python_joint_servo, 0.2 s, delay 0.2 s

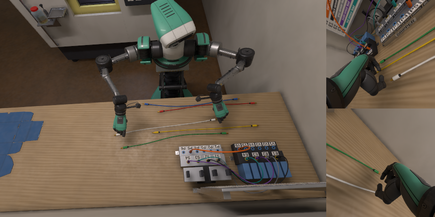R joints 122 62 -101 93 -110 64 -145, 650 -335 78, 8 -13 -99, 100 -1 8, 5, tips 18 33 107, 18 61 108, 6 44 75, -10 40 66, -21 39 59. L joints 125 56 -102 108 63 -85 60, 583 261 71, -3 24 -97, -98 -20 -2, 5, tips 18 -33 106, 18 -61 108, 6 -44 74, -10 -41 66, -21 -39 60. Torso joints 158. Base. Camera 967 -60 1003, -45 -3 -89, 3 100 -5
right.servo_j([2.137, 1.077, -1.766, 1.625, -1.926, 1.110, -2.527])
right.gripper.move(0.005)
right.move_thumb(0.018, 0.033, 0.107)
right.move_index(0.018, 0.061, 0.108)
right.move_middle(0.006, 0.044, 0.075)
right.move_ring(-0.010, 0.040, 0.066)
right.move_little(-0.021, 0.039, 0.059)
left.servo_j([2.176, 0.971, -1.780, 1.889, 1.095, -1.482, 1.047])
left.gripper.move(0.005)
left.move_thumb(0.018, -0.033, 0.106)
left.move_index(0.018, -0.061, 0.108)
left.move_middle(0.006, -0.044, 0.074)
left.move_ring(-0.010, -0.041, 0.066)
left.move_little(-0.021, -0.039, 0.060)
torso.move(0.158)
base.move(0.000, 0.000, 0.000)

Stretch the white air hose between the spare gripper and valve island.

right.servo_j([2.175, 1.136, -1.870, 1.555, -1.913, 1.056, -2.897])
right.move_thumb(0.018, 0.032, 0.107)
right.move_index(0.018, 0.062, 0.108)
left.servo_j([2.197, 0.937, -1.835, 1.922, 1.074, -1.521, 1.026])
left.move_thumb(0.018, -0.032, 0.106)
left.move_index(0.018, -0.062, 0.108)
left.move_little(-0.021, -0.039, 0.059)
